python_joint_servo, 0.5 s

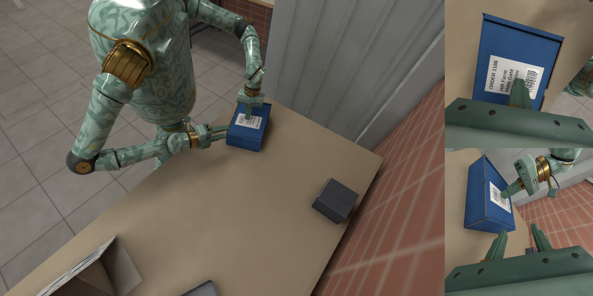R joints -35 42 -14 133 -15 -3 -42, 320 -169 155, 80 56 -20, 26 -4 96, 50. L joints 71 16 -90 94 98 -88 7, 402 -16 103, -5 -20 -98, -99 12 3, 0. Torso joints 388. Base. Camera 428 -728 836, -12 57 -81, 98 18 -2
right.servo_j([-0.606, 0.739, -0.249, 2.322, -0.262, -0.061, -0.734])
right.gripper.move(0.050)
left.servo_j([1.243, 0.284, -1.577, 1.647, 1.709, -1.542, 0.125])
left.gripper.move(0.000)
torso.move(0.388)
base.move(0.000, 0.000, 0.000)

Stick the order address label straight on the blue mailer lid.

right.servo_j([-0.604, 0.739, -0.250, 2.322, -0.261, -0.063, -0.733])
left.servo_j([1.202, 0.327, -1.618, 1.783, 1.588, -1.512, 0.225])
